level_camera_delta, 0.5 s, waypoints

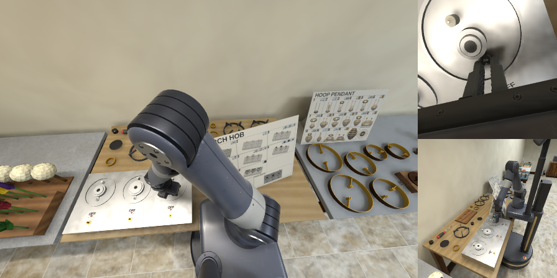R -182 699 189, 0 100 0, 97 0 -24, 12. Base. Camera 778, 0 81 59, 100 0 0

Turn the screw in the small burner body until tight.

R506500502500371500496 B500500500
